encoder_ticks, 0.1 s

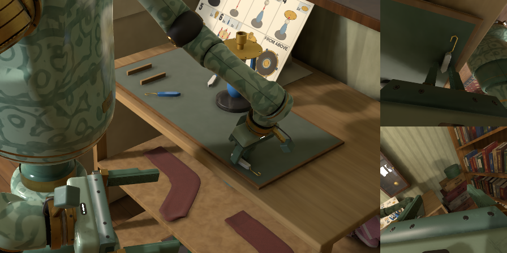R joints -52 46 41 125 -40 32 -86, 359 -391 1085, 87 49 -7, 46 -85 -25, 110. L joints 40 17 -54 66 81 -125 -138, 414 206 758, -28 22 -93, -62 -79 0, 27. Torso joints 388. Base. Camera 513 -1008 1656, -15 81 -56, 98 21 4
1457,2570,2518,3472,1598,2408,1069,110,2498,2244,1438,2803,2970,625,482,27,388,0,0,2048

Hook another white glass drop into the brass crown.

1457,2570,2518,3472,1598,2408,1069,110,2499,2242,1438,2800,2969,626,480,0,388,0,0,2048
